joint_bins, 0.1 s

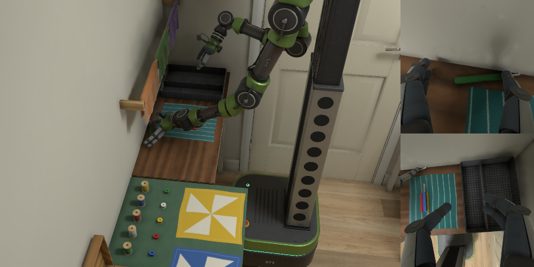R joints 16 -20 121 46 -87 66, 436 -222 217, 50 0 -87, 0 -100 0, 59, tips 0 -39 145, 12 37 147, -12 37 147. L joints -12 11 46 90 -24 10, 627 97 25, 78 11 -62, 11 -99 -4, 126, tips 0 75 145, 12 -74 146, -12 -74 147. Torso joints 783. Base. Camera 181 1669 1506, 10 -73 -68, -99 -13 0

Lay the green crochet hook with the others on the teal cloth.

128 128 128 128 128 128 119 128 128 128 128 128 128 128 128 128 130 127 130 124 126 131 255 128 128 128 128 128 128 128 128 128 128 128 128 128
